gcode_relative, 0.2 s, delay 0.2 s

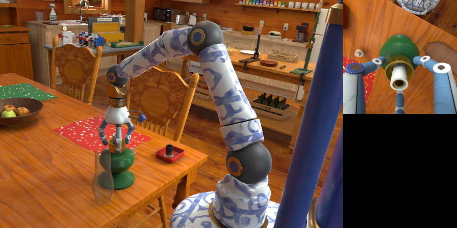R 531 -91 151, 0 0 -100, 31 95 0, 68, tips 0 -43 146, 36 20 146, -37 21 147. Base. Camera -32 684 654, 39 -84 -37, -89 -45 8

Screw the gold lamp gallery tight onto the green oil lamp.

G91 G1 X0.1 Y0.1 Z0.0 A0.0 B-0.5 C22.5 S68.7
